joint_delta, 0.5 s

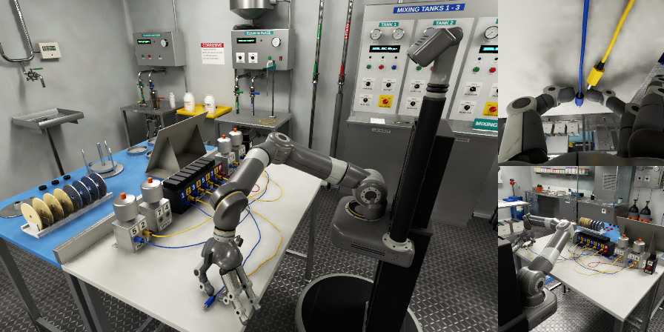R joints -12 67 85 87 -92 79 -97, 387 602 5, 1 34 -94, -99 12 4, 16, tips 0 -22 157, 30 122 160, 0 18 159, -30 120 161. Torso joints 599. Base. Camera 48 1048 668, 41 -81 -42, -90 -45 -2

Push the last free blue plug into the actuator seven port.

R500506506500490506500498t500503501i500503497m500499501r500503497 T498 B500500500
